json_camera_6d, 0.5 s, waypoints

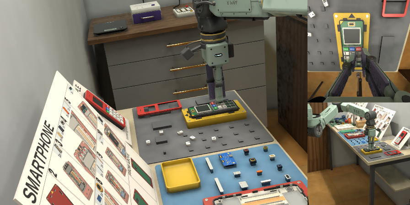R 172 -23 1105, 13 91 39, -11 -38 92, 13. Base. Camera 1259, -14 -91 -39
{"arm": {"position": [0.172, -0.023, 1.105], "rotation": [-0.985, 0.166, -0.048, -0.109, -0.380, 0.919], "gripper": 0.013}, "base": [0.000, 0.000, 0.000]}

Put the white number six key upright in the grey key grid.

{"arm": {"position": [0.174, -0.020, 1.107], "rotation": [-0.984, 0.172, -0.045, -0.109, -0.384, 0.917], "gripper": 0.012}, "base": [0.000, 0.000, 0.000]}
